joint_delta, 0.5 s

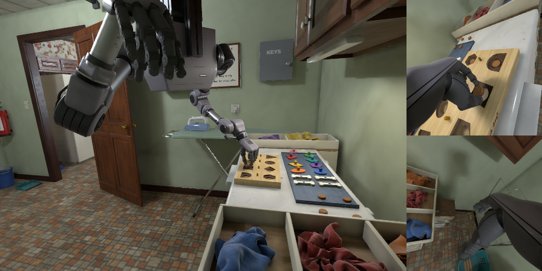R joints 36 42 127 48 -115 26, 486 -386 488, 0 0 -100, 100 0 0, 96, tips 15 -12 123, 26 105 124, 5 106 125, -16 106 122, -40 102 103. L joints -59 9 124 5 -26 1, 147 292 54, 3 0 -100, -100 9 -3, 13, tips 15 -25 124, 22 -63 125, 5 -43 68, -12 -41 60, -27 -39 55. Torso joints 792. Base. Camera 797 -548 460, -75 62 -22, 64 76 -5

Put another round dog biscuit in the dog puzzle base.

L510497482506506491499t500500500i500500500m500500501r500500500l500500500 B500500500
